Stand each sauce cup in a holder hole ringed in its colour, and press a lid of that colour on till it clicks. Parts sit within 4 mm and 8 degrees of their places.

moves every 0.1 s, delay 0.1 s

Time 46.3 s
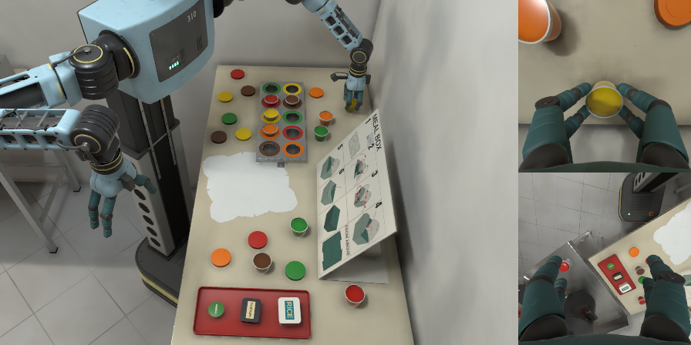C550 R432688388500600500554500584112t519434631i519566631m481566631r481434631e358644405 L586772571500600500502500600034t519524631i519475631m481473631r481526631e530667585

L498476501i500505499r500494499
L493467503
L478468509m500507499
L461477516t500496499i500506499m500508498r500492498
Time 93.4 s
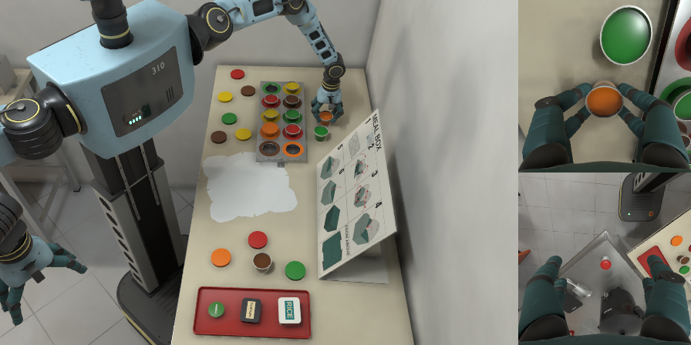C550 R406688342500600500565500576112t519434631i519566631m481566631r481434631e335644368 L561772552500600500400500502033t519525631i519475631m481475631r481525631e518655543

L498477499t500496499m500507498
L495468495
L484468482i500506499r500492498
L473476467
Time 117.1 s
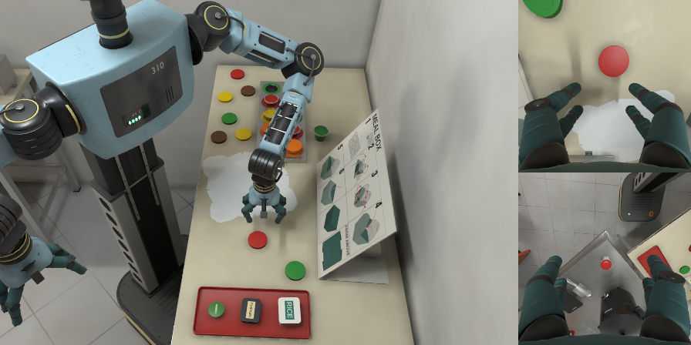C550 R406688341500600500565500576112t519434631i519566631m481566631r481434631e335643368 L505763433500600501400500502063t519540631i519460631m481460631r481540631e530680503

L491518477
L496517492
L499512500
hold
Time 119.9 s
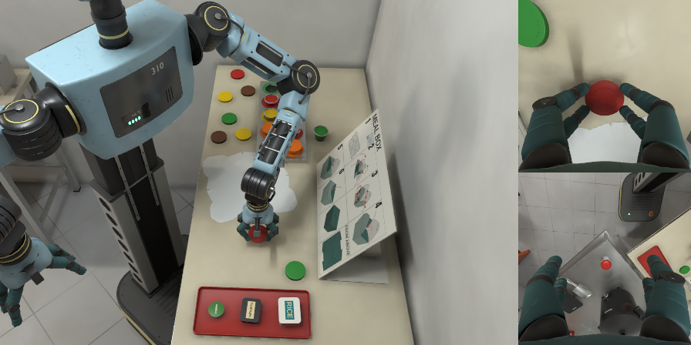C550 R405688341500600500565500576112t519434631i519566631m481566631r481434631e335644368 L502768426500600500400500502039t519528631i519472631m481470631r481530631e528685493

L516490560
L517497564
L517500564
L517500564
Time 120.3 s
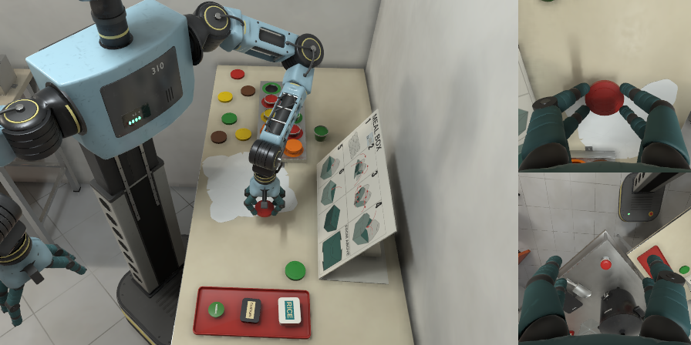C550 R405688341500600500565500576112t519434631i519566631m481566631r481434631e335644368 L507762445500600499400500502039t519528631i519472631m481470631r481530631e530676512

L516500563
L516500563
L516500563
L517500564
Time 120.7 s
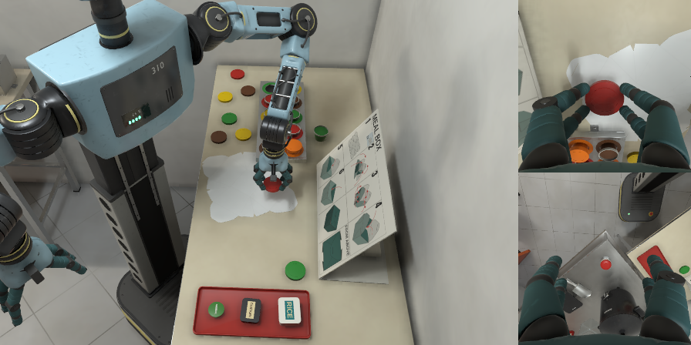C550 R406688341500600500565500576112t519434631i519566631m481566631r481434631e335644368 L513762468500600499400500502039t519528631i519472631m481470631r481530631e525665531

L517500563
L517500563
L517500563
L517500563e477471520
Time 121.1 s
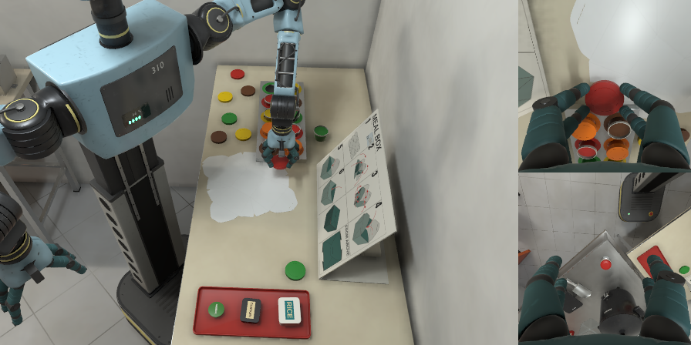C550 R406688342500600500565500576112t519434631i519566631m481566631r481434631e335644368 L519762491500600499400500502039t519528631i519472631m481470631r481530631e517652544

L517500563
L517500562
L516500563
L516500561
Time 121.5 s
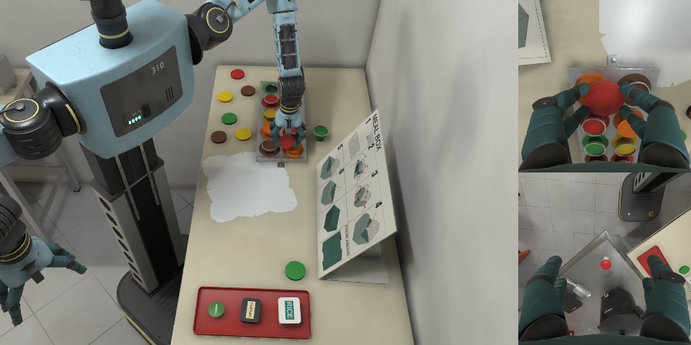C550 R405688342500600500565500576112t519434631i519566631m481566631r481434631e335644368 L525762514500600499400500502039t519528631i519472631m481470631r481530631e509642550

L514501550
L511501537
L506502522501500500500
L503502512
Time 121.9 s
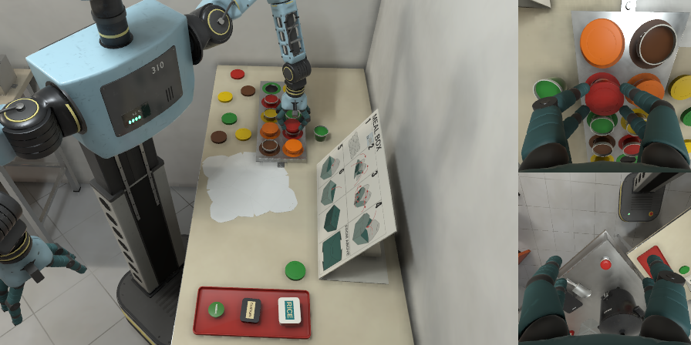C550 R406688342500600500565500576112t519434631i519566631m481566631r481434631e335644368 L530762533500600499400500502039t519528631i519472631m481470631r481530631e507637551

hold
hold
hold
L497506496
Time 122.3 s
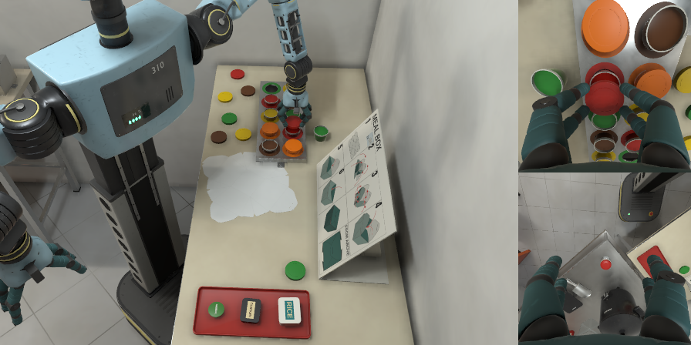C550 R406688342500600500565500576112t519434631i519566631m481566631r481434631e335644368 L531763536500600500400500502039t519528631i519472631m481470631r481530631e507637550

L495512492
L496513493
L498509496
L499504499
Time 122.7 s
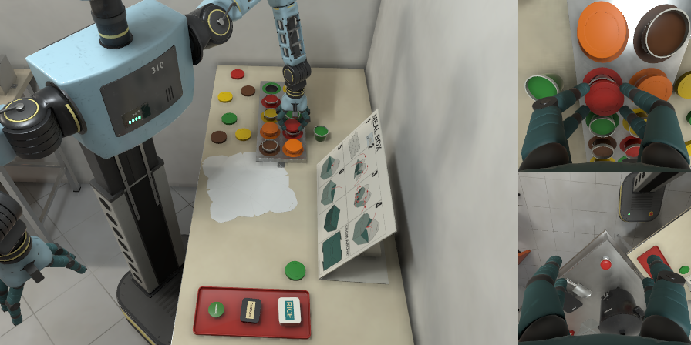C550 R405688342500600500565500576112t519434631i519566631m481566631r481434631e335644368 L530766534500600500400500502039t519528631i519472631m481470631r481530631e509640550

hold
hold
hold
hold
L500501500t500498500i500502500m500503500r500496500
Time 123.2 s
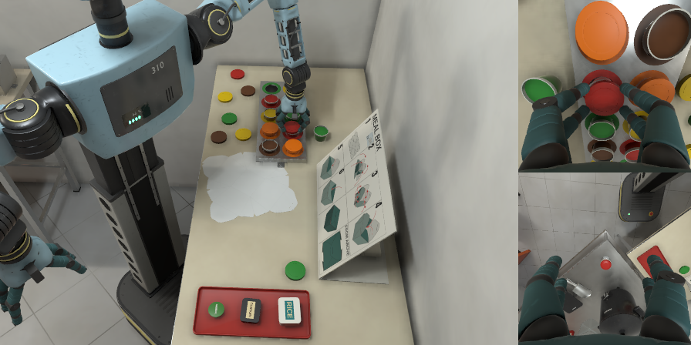C550 R405688342500600500565500576112t519434631i519566631m481566631r481434631e335644368 L530767533500600500400500502039t519528631i519472631m481470631r481530631e509640549

L500502500t500501500i500499500m500499500r500501500
L499505500t500502500i500498500m500498500r500502500
L500507500t500504500i500496500m500496500r500504500
L503506500t500511500i500489500m500490500r500510500
L507504500t500511500i500488500r500510500
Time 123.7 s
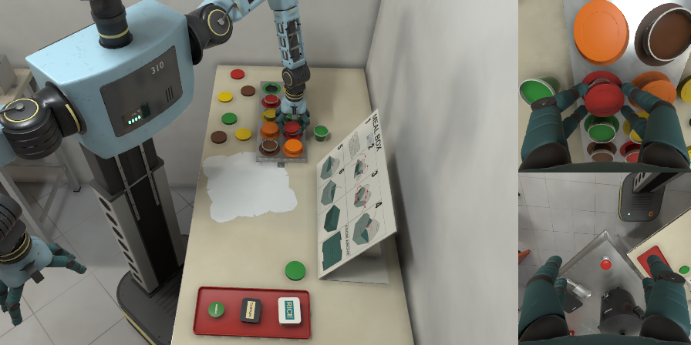C550 R405688342500600500565500576112t519434631i519566631m481566631r481434631e335644368 L530769533500600500400500502044t519530631i519470631m481468631r481533631e510642549

L509502500t500507500i500492500m500494500r500506500
L509500500m500498500
L504496500r500499500
L497492500
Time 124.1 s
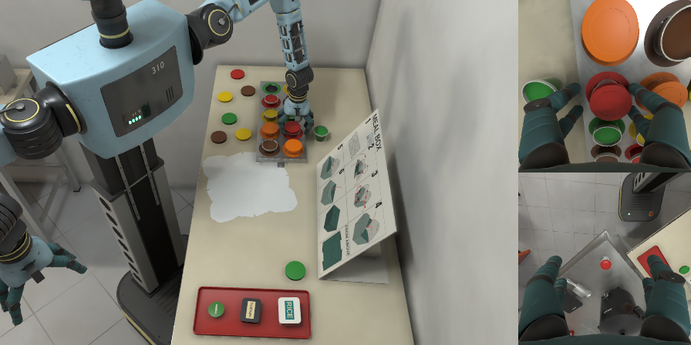C550 R406688342500600500565500576112t519434631i519566631m481566631r481434631e335644368 L533770533500600500400500502063t519540631i519460631m481460631r481541631e511643548

L496486500
L497482498
L498484483500503500500
L498488466500505500500
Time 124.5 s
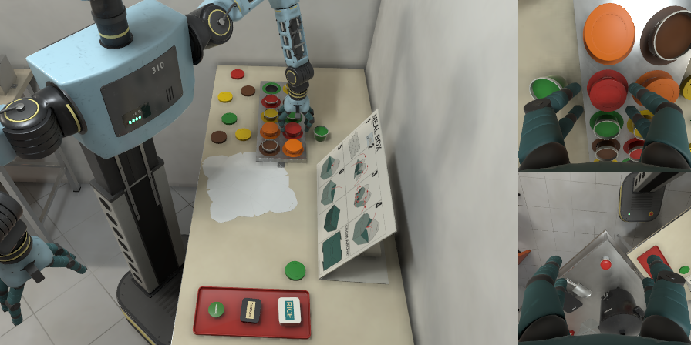C550 R406688342500600500565500576112t519434631i519566631m481566631r481434631e335644368 L532765533500600500400500502063t519540631i519460631m481460631r481540631e509640550

L498494451500506500500
L498497443499507500500
L498499440499507500500
L497499439500507500500
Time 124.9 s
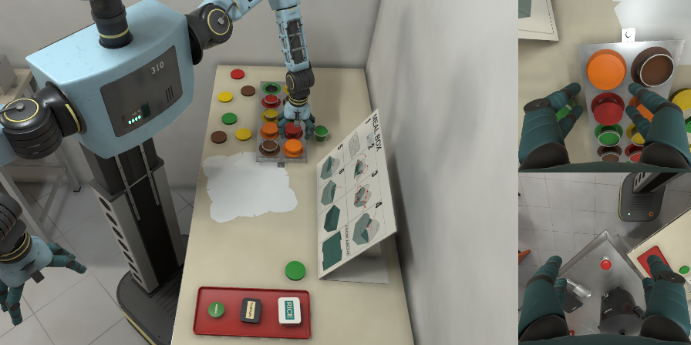C550 R405688342500600500565500576112t519434631i519566631m481566631r481434631e335644368 L532763518500600500400500509063t519540631i519460631m481460631r481540631e510641549

L497499439500507500500
L497500439500507499500
L497500439499507499500
L497499439499507500500
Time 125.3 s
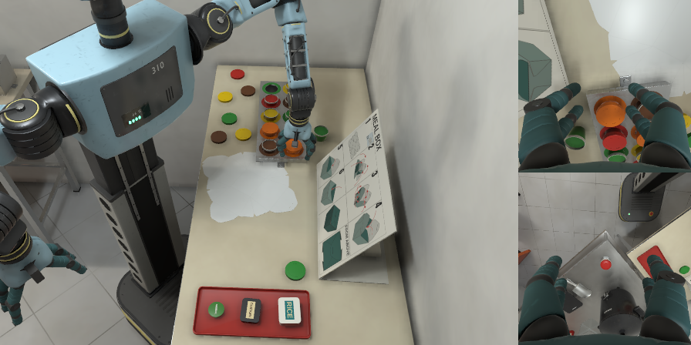C550 R406688342500600500565500576112t519434631i519566631m481566631r481434631e335644368 L531762496500600500402500518063t519540631i519460631m481460631r481540631e517650544

L497499440500507500500
L497499439500507500500e521529465
L497500439500506500500
L497499439499507500500
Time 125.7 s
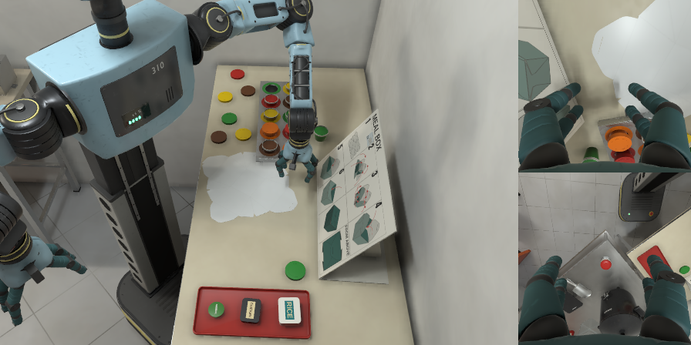C550 R406688342500600500565500576112t519434631i519566631m481566631r481434631e335644368 L531763473500600500404500526063t519540631i519460631m481460631r481540631e524662534

L497499440499507500500
L496499440499507499500
L497499440499507499500
L496499441500507500500
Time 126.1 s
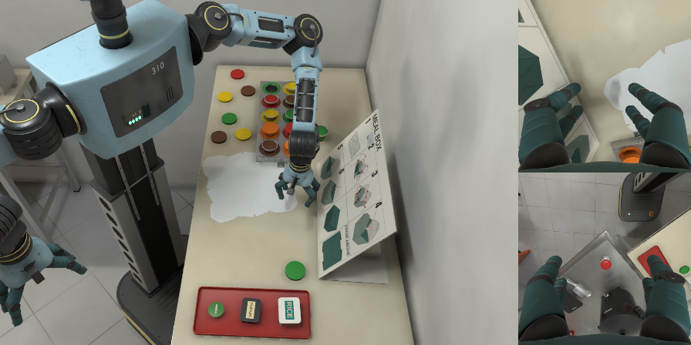C550 R406688341500600500565500576112t519434631i519566631m481566631r481434631e335644368 L530763451500600500406500535063t519540631i519460631m481460631r481540631e530671518

L497499440500507500500e505515446
L497499440499506500500e501513445
L497499440499506499500e497511445
L497500440499507499500e493509444
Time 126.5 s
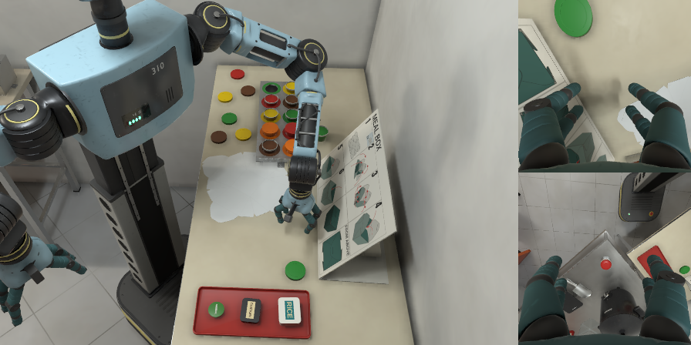C550 R406688341500600500565500576112t519434631i519566631m481566631r481434631e335644368 L530763428499600501409499542063t519540631i519460631m481460631r481540631e532678499

L497503441499507499500
L497508445499507500500
L497514460
L498518477
